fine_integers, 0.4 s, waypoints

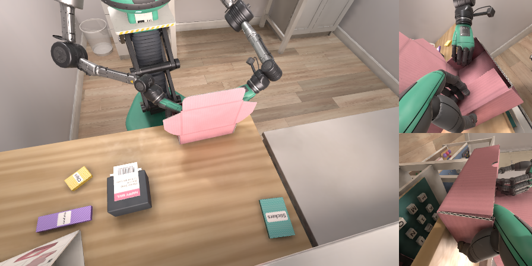R 550 -19 768, 69 -15 -70, 21 98 0, 6, tips 13 34 124, 20 53 124, 4 56 124, -13 56 122, -28 56 110. L 570 190 825, 6 -14 -99, 5 99 -14, 36, tips 15 -22 125, 21 -73 125, 4 -72 125, -12 -72 122, -28 -74 109. Base. Camera 980 -136 1447, -48 24 -84, 37 93 5
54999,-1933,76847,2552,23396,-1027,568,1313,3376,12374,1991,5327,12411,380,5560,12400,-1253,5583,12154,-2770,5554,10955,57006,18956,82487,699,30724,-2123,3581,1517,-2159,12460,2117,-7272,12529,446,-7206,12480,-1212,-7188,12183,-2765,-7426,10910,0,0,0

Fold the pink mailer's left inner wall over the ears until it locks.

55018,-2095,75611,2562,23408,-1104,0,1631,4617,11975,2054,4960,12243,422,5488,12348,-1223,5344,12097,-2720,5431,10905,58066,19197,80767,763,30464,-2149,2834,1528,-2188,12474,2126,-6533,12546,449,-6525,12510,-1211,-6360,12184,-2763,-6601,10910,5,3,-2
